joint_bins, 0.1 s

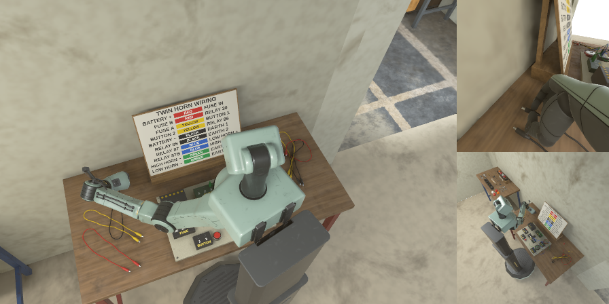R joints -35 35 56 -40 -94 139, 692 235 39, 48 5 -88, -9 -99 -10, 0, tips 22 43 129, 25 67 130, 8 53 80, -13 50 71. Torso joints 690. Base. Camera -286 315 1574, 45 -33 -83, -56 -83 3

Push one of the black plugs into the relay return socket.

128 128 128 128 128 128 0 128 128 128 128 128 128 128 128 128 128 128 128 128 128 128 128
